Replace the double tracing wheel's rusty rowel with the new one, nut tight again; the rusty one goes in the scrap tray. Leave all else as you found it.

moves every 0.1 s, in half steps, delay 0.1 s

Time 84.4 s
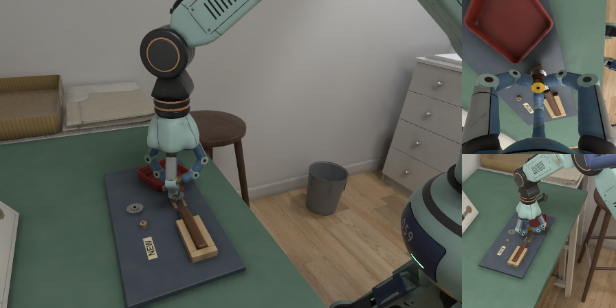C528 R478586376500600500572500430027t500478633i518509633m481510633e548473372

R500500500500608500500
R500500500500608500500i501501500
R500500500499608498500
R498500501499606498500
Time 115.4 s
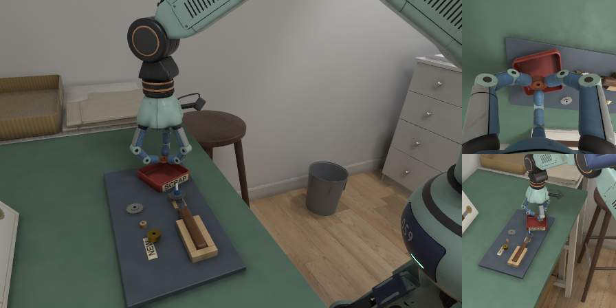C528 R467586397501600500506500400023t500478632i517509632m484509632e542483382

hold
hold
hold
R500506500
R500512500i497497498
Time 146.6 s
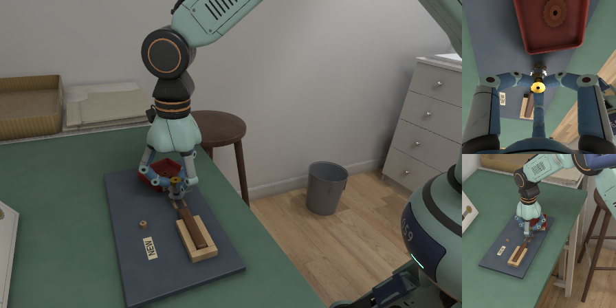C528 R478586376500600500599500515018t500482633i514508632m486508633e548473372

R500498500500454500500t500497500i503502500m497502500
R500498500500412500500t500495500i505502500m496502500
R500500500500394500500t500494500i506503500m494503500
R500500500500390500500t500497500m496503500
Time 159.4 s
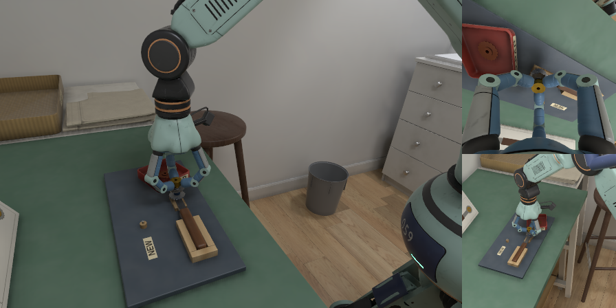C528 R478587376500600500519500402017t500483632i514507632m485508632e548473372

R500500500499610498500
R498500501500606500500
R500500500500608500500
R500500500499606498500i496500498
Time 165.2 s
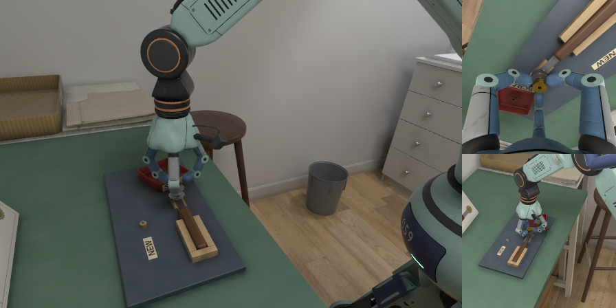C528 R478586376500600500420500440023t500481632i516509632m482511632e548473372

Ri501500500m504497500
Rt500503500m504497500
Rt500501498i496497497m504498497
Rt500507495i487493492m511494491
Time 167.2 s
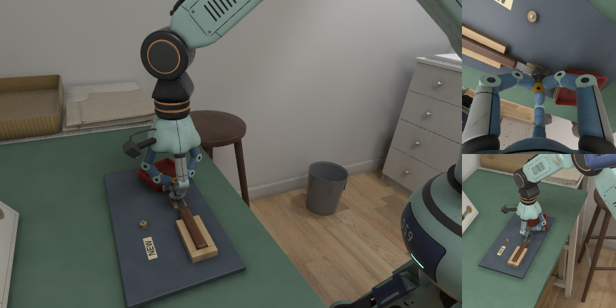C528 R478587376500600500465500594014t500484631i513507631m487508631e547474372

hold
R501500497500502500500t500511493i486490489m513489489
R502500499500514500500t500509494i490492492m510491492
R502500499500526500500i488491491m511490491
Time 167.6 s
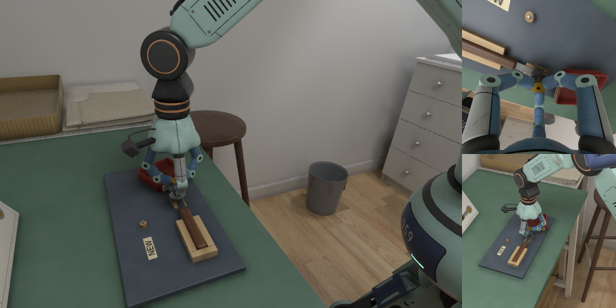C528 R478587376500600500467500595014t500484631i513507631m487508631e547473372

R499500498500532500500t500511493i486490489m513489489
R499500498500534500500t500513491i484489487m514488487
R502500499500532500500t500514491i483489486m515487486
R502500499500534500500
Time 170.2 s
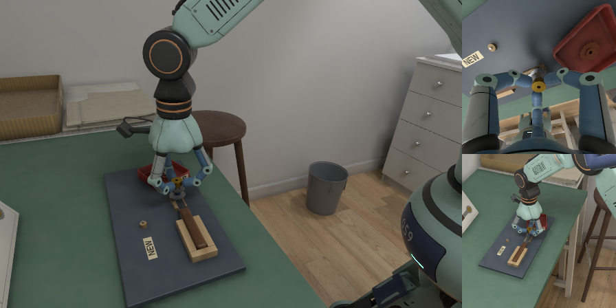C528 R478587376500600500550500587034t500474632i523511632m478510631e548473372

Rt500499500
hold
Ri500501500
hold
R500498500
R500488500
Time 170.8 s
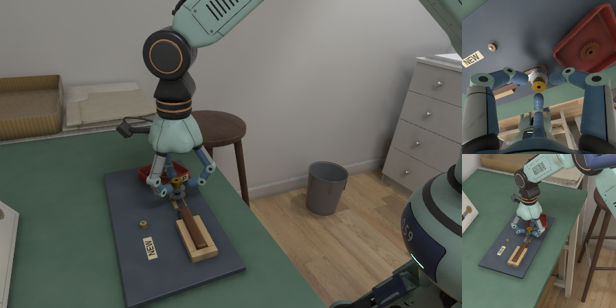C528 R478587376500600500550500587038t500473632i524513632m477513632e548473372

R500472500
R500448500
R500430500
R499420498
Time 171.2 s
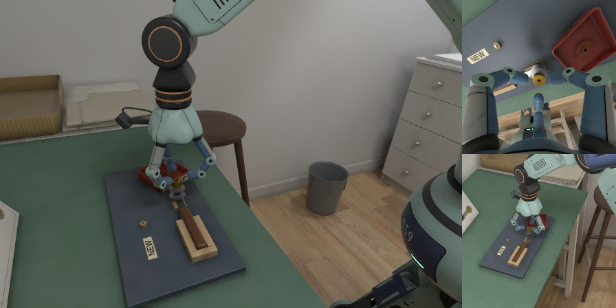C528 R478576376499600500550500587038t500473632i524513632m477513632e552468372

R499416498
R500424500
R500442500499498498500
R498460501
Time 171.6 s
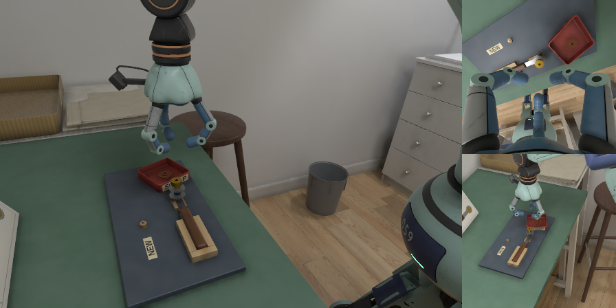C528 R478562376499600500550500587038t500473632i524513632m476513632e558463372

R498474501
R500486500
hold
hold
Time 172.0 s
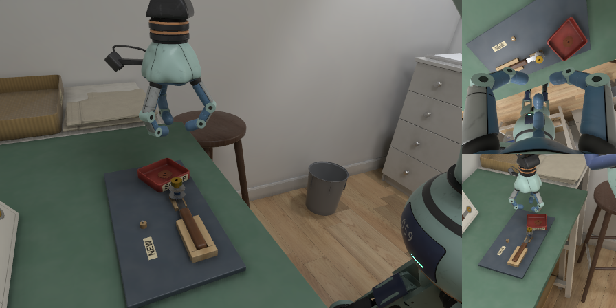C528 R478557376500600500549500587038t500473632i524513632m476513632e558462371

hold
hold
hold
hold
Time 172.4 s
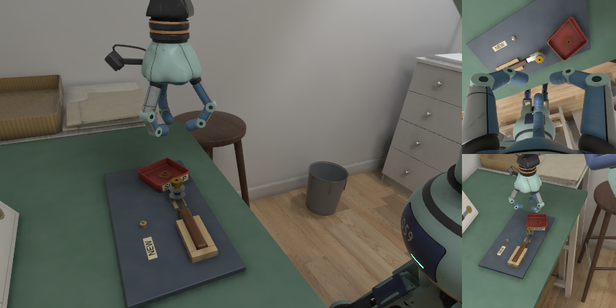C528 R478557376500600500549500587038t500473632i524513632m476513632e558462371

hold
hold
hold
hold
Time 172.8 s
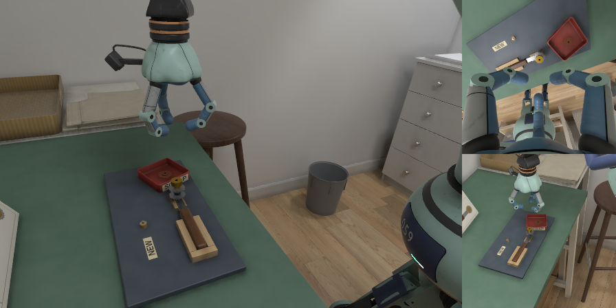C528 R478557376500600500549500587038t500473632i524513632m476513632e558462371

done
